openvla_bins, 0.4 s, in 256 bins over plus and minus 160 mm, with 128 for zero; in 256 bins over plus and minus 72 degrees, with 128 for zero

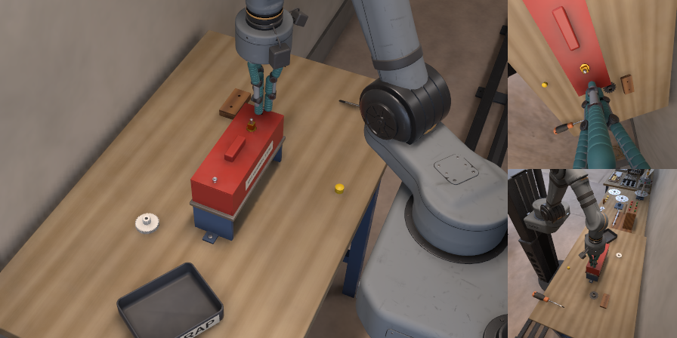R 16 -124 1329, -1 67 74, -100 -6 4, 8. Base. Camera 1059, 0 -67 -74

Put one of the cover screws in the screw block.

127 120 120 128 129 129 10 128 128 128
